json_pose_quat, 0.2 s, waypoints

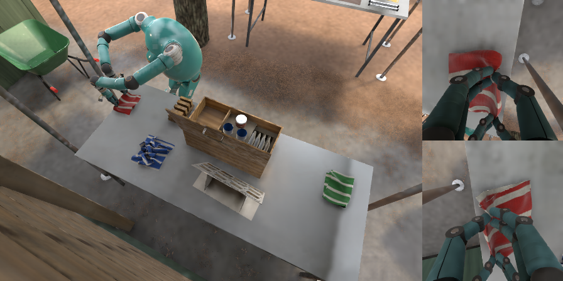R 455 -2 54, -12 20 -97, -51 83 24, 0, tips 0 -11 145, 12 2 146, -12 2 147. L 560 65 53, -13 19 -97, 50 -83 -23, 0, tips 0 6 147, 12 -7 147, -12 -8 147. Base. Camera 500 1411 1382, -25 -43 -87, -83 55 -3
{"right": {"position": [0.455, -0.002, 0.054], "rotation": [0.029, 0.273, -0.955, -0.115], "gripper": 0.000, "thumb": [0.000, -0.011, 0.145], "index": [0.012, 0.002, 0.146], "middle": [-0.012, 0.002, 0.147]}, "left": {"position": [0.560, 0.065, 0.053], "rotation": [0.110, -0.957, -0.267, 0.036], "gripper": 0.000, "thumb": [0.000, 0.006, 0.147], "index": [0.012, -0.007, 0.147], "middle": [-0.012, -0.008, 0.147]}, "base": [0.000, 0.000, 0.000]}

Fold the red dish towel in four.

{"right": {"position": [0.459, -0.009, 0.047], "rotation": [0.029, 0.272, -0.955, -0.114], "thumb": [0.000, 0.005, 0.138], "index": [0.012, -0.009, 0.140], "middle": [-0.012, -0.012, 0.140]}, "left": {"position": [0.563, 0.059, 0.045], "rotation": [0.110, -0.957, -0.267, 0.034], "thumb": [0.000, -0.013, 0.136], "index": [0.012, 0.008, 0.140], "middle": [-0.012, 0.006, 0.140]}}
